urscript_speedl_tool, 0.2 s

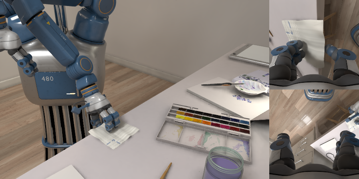R -364 252 619, 0 100 0, 100 0 6, 115, tips 0 -72 116, 15 70 117, -15 70 117. L -99 484 671, 41 83 -37, -62 55 56, 47, tips 0 35 116, 15 -34 117, -15 -34 117. Camera 490, 0 46 89, 100 0 0

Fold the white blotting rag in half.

speedl(in_tool([0.000, 0.000, 0.000, 0.00, 0.00, 0.00]), a=5) # right
rq_move(0) # right
set_thumb([0.000, 0.000, 0.000]) # right
set_index([0.000, 0.000, 0.000]) # right
set_middle([0.000, 0.000, 0.000]) # right
speedl(in_tool([0.001, 0.006, -0.013, 0.00, 0.00, 0.00]), a=5) # left
rq_move(170) # left
set_thumb([0.000, -0.013, 0.000]) # left
set_index([0.000, 0.013, 0.000]) # left
set_middle([0.000, 0.013, 0.000]) # left
